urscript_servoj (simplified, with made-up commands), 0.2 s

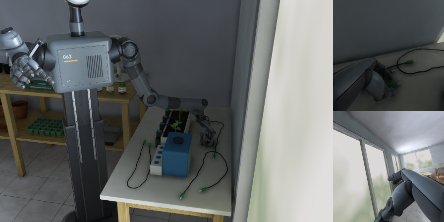R joints -52 100 76 138 -136 46 -56, 505 -207 637, 72 51 -47, 69 -58 44, 96, tips 17 -13 122, 29 106 123, 6 107 125, -18 107 121. L joints 1 16 88 62 42 -73 -33, 187 639 14, 37 -44 -82, -60 -78 16, 11, tips 16 -27 124, 25 -65 125, 6 -44 74, -13 -41 66. Torso joints 848. Base. Camera 1576 -243 997, -82 37 -43, 41 91 1
right: servoj([-0.8997, 1.7457, 1.3278, 2.4158, -2.3723, 0.8029, -0.9753])
right: rq_move(0)
right: set_thumb([0.017, -0.013, 0.122])
right: set_index([0.029, 0.106, 0.123])
right: set_middle([0.006, 0.107, 0.125])
right: set_ring([-0.018, 0.107, 0.121])
left: servoj([0.0155, 0.2775, 1.5432, 1.0825, 0.7417, -1.2757, -0.5718])
left: rq_move(226)
left: set_thumb([0.016, -0.027, 0.124])
left: set_index([0.025, -0.065, 0.125])
left: set_middle([0.006, -0.044, 0.074])
left: set_ring([-0.013, -0.041, 0.066])
set_torso([0.848])
set_base([0.000, 0.000, 0.0000])

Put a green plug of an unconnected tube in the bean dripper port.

right: servoj([-0.8992, 1.7482, 1.3280, 2.4156, -2.3725, 0.8048, -0.9738])
left: servoj([0.0150, 0.2750, 1.5438, 1.0824, 0.7428, -1.2724, -0.5770])
left: set_thumb([0.017, -0.029, 0.124])
left: set_index([0.025, -0.064, 0.125])
set_base([0.000, 0.000, 0.0004])
